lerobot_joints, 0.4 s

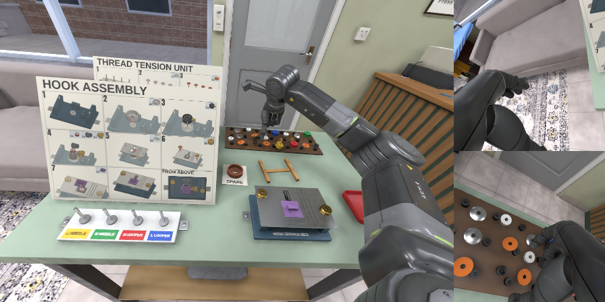R joints 93 63 -67 86 -118 95 -120, 555 -456 60, -14 13 -98, 71 -67 -19, 49, tips 15 3 124, 15 91 125, 7 43 75, -10 40 66, -21 39 60. L joints 130 68 -65 100 91 -110 32, 418 369 312, 0 0 -100, -100 0 0, 96, tips 15 12 123, 21 -106 124, 4 -106 125, -13 -107 122, -28 -104 102. Torso joints 184. Base. Head -29 32. Camera 152 -44 416, 65 -41 -64, -48 -88 8
{"right_j1.pos": 93.0, "right_j2.pos": 63.3, "right_j3.pos": -67.2, "right_j4.pos": 85.8, "right_j5.pos": -117.9, "right_j6.pos": 94.8, "right_j7.pos": -119.9, "right_grip.pos": 51, "right_thumb_x.pos": 15.5, "right_thumb_y.pos": 3.1, "right_thumb_z.pos": 124.3, "right_index_x.pos": 14.9, "right_index_y.pos": 90.5, "right_index_z.pos": 125.2, "right_middle_x.pos": 6.7, "right_middle_y.pos": 43.2, "right_middle_z.pos": 74.5, "right_ring_x.pos": -10.1, "right_ring_y.pos": 40.1, "right_ring_z.pos": 66.2, "right_little_x.pos": -21.0, "right_little_y.pos": 39.1, "right_little_z.pos": 60.1, "left_j1.pos": 130.1, "left_j2.pos": 67.6, "left_j3.pos": -64.9, "left_j4.pos": 100.2, "left_j5.pos": 91.2, "left_j6.pos": -109.7, "left_j7.pos": 32.4, "left_grip.pos": 100, "left_thumb_x.pos": 15.1, "left_thumb_y.pos": 12.0, "left_thumb_z.pos": 123.1, "left_index_x.pos": 21.1, "left_index_y.pos": -105.7, "left_index_z.pos": 124.2, "left_middle_x.pos": 4.0, "left_middle_y.pos": -106.2, "left_middle_z.pos": 125.3, "left_ring_x.pos": -12.5, "left_ring_y.pos": -106.9, "left_ring_z.pos": 121.5, "left_little_x.pos": -28.1, "left_little_y.pos": -104.4, "left_little_z.pos": 102.2, "t1.pos": 184.5, "forward.pos": 0.0, "left.pos": 0.0, "turn_left.pos": 0.0, "pan.pos": -28.9, "tilt.pos": 32.1}

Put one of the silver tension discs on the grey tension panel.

{"right_j1.pos": 90.7, "right_j2.pos": 64.4, "right_j3.pos": -67.5, "right_j4.pos": 87.2, "right_j5.pos": -118.2, "right_j6.pos": 92.2, "right_j7.pos": -118.6, "right_grip.pos": 51, "right_thumb_x.pos": 15.4, "right_thumb_y.pos": 3.0, "right_thumb_z.pos": 124.2, "right_index_x.pos": 15.0, "right_index_y.pos": 90.6, "right_index_z.pos": 125.1, "right_middle_x.pos": 6.7, "right_middle_y.pos": 43.2, "right_middle_z.pos": 74.6, "right_ring_x.pos": -10.2, "right_ring_y.pos": 40.9, "right_ring_z.pos": 65.9, "right_little_x.pos": -20.7, "right_little_y.pos": 39.1, "right_little_z.pos": 60.1, "left_j1.pos": 130.1, "left_j2.pos": 67.6, "left_j3.pos": -64.9, "left_j4.pos": 100.2, "left_j5.pos": 91.2, "left_j6.pos": -109.6, "left_j7.pos": 32.3, "left_grip.pos": 100, "left_thumb_x.pos": 15.1, "left_thumb_y.pos": 12.0, "left_thumb_z.pos": 123.1, "left_index_x.pos": 21.1, "left_index_y.pos": -105.7, "left_index_z.pos": 124.2, "left_middle_x.pos": 4.0, "left_middle_y.pos": -106.2, "left_middle_z.pos": 125.3, "left_ring_x.pos": -12.5, "left_ring_y.pos": -106.9, "left_ring_z.pos": 121.5, "left_little_x.pos": -28.1, "left_little_y.pos": -104.4, "left_little_z.pos": 102.2, "t1.pos": 184.5, "forward.pos": 0.0, "left.pos": 0.0, "turn_left.pos": 0.0, "pan.pos": -28.9, "tilt.pos": 32.1}
